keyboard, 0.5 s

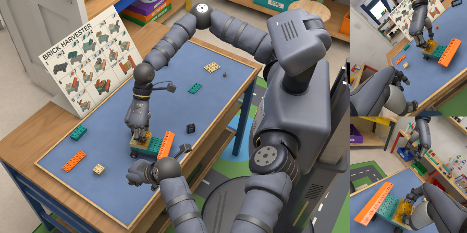R -113 1008 780, 4 100 -1, -28 1 -96, 24, tips 15 26 124, 24 65 126, 6 65 125, -10 43 56, -22 42 51. L -93 979 565, 0 100 0, 77 0 -64, 27, tips 15 -17 125, 15 -76 125, 6 -44 74, -10 -40 66, -22 -39 59. Base. Camera 1859, 0 76 65, 100 0 0

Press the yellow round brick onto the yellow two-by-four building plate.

R> f3 s2 x15 L> x1
